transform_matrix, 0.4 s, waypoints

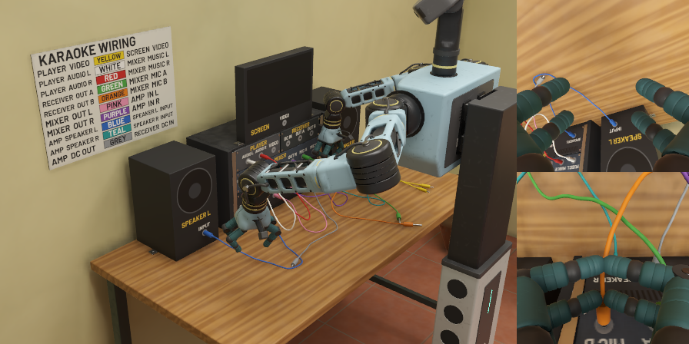R 537 -186 133, 9 -1 -100, 1 100 -1, 0, tips 19 -5 108, 19 7 108, -19 8 108, -19 -8 108. L 288 486 193, 26 -16 -95, 50 87 0, 57, tips 19 36 119, 19 -37 119, -19 -37 119, -19 37 119. Base. Camera -655 1480 1015, 61 -67 -41, -74 -67 -1
right matrix: -0.996 0.013 0.086 0.537 0.012 1.000 -0.008 -0.186 -0.086 -0.006 -0.996 0.133; gripper: 0.000; thumb: 0.019 -0.005 0.108; index: 0.019 0.007 0.108; middle: -0.019 0.008 0.108; ring: -0.019 -0.008 0.108
left matrix: -0.825 0.501 0.262 0.288 0.476 0.865 -0.155 0.486 -0.305 -0.003 -0.952 0.193; gripper: 0.057; thumb: 0.019 0.036 0.119; index: 0.019 -0.037 0.119; middle: -0.019 -0.037 0.119; ring: -0.019 0.037 0.119
base: 0.000 0.000 0.000

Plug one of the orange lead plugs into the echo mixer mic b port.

right matrix: -0.996 0.015 0.086 0.555 0.014 1.000 -0.006 -0.185 -0.086 -0.005 -0.996 0.133; thumb: 0.019 0.004 0.101; index: 0.019 -0.007 0.096; middle: -0.019 -0.006 0.096; ring: -0.019 0.006 0.097
left matrix: -0.825 0.501 0.261 0.289 0.476 0.865 -0.156 0.486 -0.304 -0.005 -0.953 0.192; thumb: 0.019 0.037 0.119
